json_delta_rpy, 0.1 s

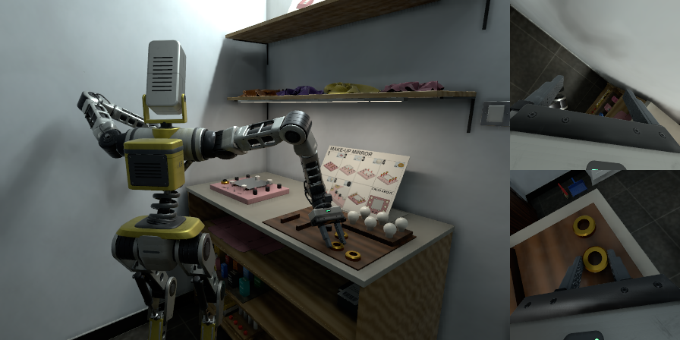R -61 -621 24, -61 -31 -73, -46 89 0, 45. L 393 286 168, 12 32 -94, 94 -34 0, 110. Base. Camera -1018 -482 493, 96 14 -22, 14 -99 -1

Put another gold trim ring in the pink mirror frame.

{"right": {"position": {"x": 3.8, "y": 1.2, "z": 5.0}, "rotation": {"roll": 0.0, "pitch": 0.0, "yaw": 1.0}, "grip": 0.32}}
